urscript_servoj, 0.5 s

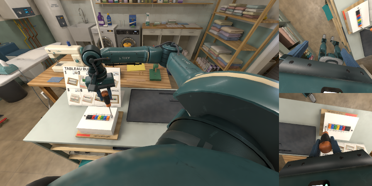R joints 84 45 -81 107 -92 95 -91, 443 -179 269, 0 1 -100, 47 88 1, 33. L joints 121 45 -86 115 -58 104 -105, 341 161 462, 0 1 -100, 0 -100 -1, 109. Torso joints 494. Base. Head -45 44. Camera 87 -58 626, 51 -51 -70, -71 -71 0
servoj([1.4684, 0.7816, -1.4186, 1.8618, -1.6135, 1.6611, -1.5813]) # right
rq_move(179) # right
servoj([2.1116, 0.7874, -1.4978, 2.0109, -1.0180, 1.8095, -1.8353]) # left
rq_move(1) # left
set_torso([0.494])
set_base([0.000, 0.000, 0.0000])
set_head([-0.7870, 0.7724])

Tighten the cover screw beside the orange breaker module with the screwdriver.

servoj([1.4767, 0.7668, -1.4336, 1.8556, -1.6128, 1.6462, -2.6839]) # right
rq_move(255) # right
servoj([2.1098, 0.7885, -1.4986, 2.0140, -1.0201, 1.8072, -1.8348]) # left
set_torso([0.496])
